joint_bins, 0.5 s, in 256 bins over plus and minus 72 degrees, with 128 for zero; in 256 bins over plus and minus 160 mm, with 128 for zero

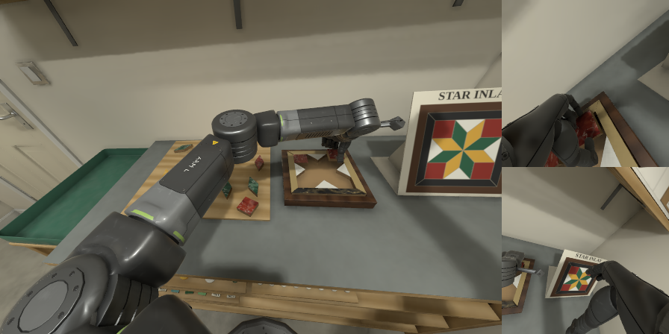R joints 133 18 -83 57 -95 95 -141, 600 -117 1228, 0 0 -100, 100 0 0, 96, tips 15 -12 123, 21 106 124, 4 106 125, -13 107 122, -28 104 102. L joints 102 14 -95 63 59 -82 81, 688 110 896, 0 0 -100, -87 -50 0, 27, tips 17 -18 108, 16 -76 107, 6 -45 63, -10 -42 56, -22 -42 51. Torso joints 200. Base. Head 36 35. Camera 136 51 1292, 58 48 -66, 58 -81 -8

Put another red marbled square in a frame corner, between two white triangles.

128 128 128 128 128 128 128 255 128 128 128 128 128 128 128 128 128 128 128 128 128 128 128 127 129 128 130 127 130 127 32 128 128 128 128 128 128 128 128 128 128 128 128 128 128 128 128 128 128 128 128 128
